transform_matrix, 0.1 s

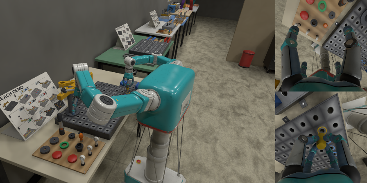R 415 -198 69, 1 3 -100, -50 87 2, 18, tips 0 -15 122, 16 0 122, 0 16 123, -16 0 123. L 332 419 241, 1 0 -100, 100 0 1, 126, tips 0 73 123, 73 0 123, 0 -73 123, -73 0 123. Base. Camera -312 1070 868, 39 -77 -50, -87 -48 7
right matrix: -0.865 -0.501 0.011 0.415 -0.501 0.865 0.029 -0.198 -0.024 0.019 -1.000 0.069; gripper: 0.018; thumb: 0.000 -0.015 0.122; index: 0.016 0.000 0.122; middle: 0.000 0.016 0.123; ring: -0.016 0.000 0.123
left matrix: 0.004 1.000 0.011 0.332 1.000 -0.004 -0.003 0.419 -0.003 0.011 -1.000 0.241; gripper: 0.126; thumb: 0.000 0.073 0.123; index: 0.073 0.000 0.123; middle: 0.000 -0.073 0.123; ring: -0.073 0.000 0.123
base: 0.000 0.000 0.000

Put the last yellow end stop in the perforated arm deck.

right matrix: -0.865 -0.502 0.011 0.412 -0.501 0.865 0.029 -0.199 -0.024 0.019 -1.000 0.055; gripper: 0.003; thumb: 0.000 0.001 0.114; index: -0.006 0.000 0.109; middle: -0.002 -0.007 0.109; ring: 0.008 0.000 0.109
